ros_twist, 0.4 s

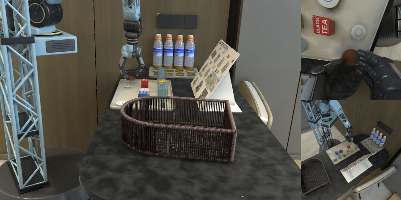R 494 -75 62, 3 12 -99, -90 43 2, 33, tips 0 -27 175, 30 24 178, 0 30 178, -30 25 178. Base. Camera -353 -1631 523, 50 80 -33, 85 -53 2

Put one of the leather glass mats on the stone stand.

twist: {linear: {x: 0.247, y: 0.013, z: 0.065}, angular: {x: 0.02, y: 0.04, z: -0.06}}
gripper: {position: 0.019}
thumb: {thumb_x: 0.000, thumb_y: 0.003, thumb_z: 0.000}
index: {index_x: 0.000, index_y: -0.002, index_z: 0.000}
middle: {middle_x: 0.000, middle_y: -0.003, middle_z: -0.001}
ring: {ring_x: 0.000, ring_y: -0.005, ring_z: -0.003}
cmd_vel: {linear: {x: 0.000, y: 0.000}, angular: {z: 0.000}}
